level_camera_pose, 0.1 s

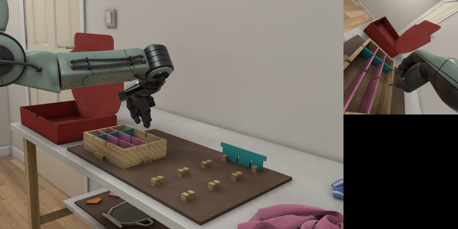R -74 278 1045, 17 91 37, -51 -24 83, 16, tips 19 38 148, 31 74 150, 8 74 150, -14 48 79. Camera 375, 1 24 97, 100 -3 0
R481569511517591537449476583016t500500500i500500500m500500500r500500500

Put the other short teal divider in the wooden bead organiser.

R495570507508592539477463590017
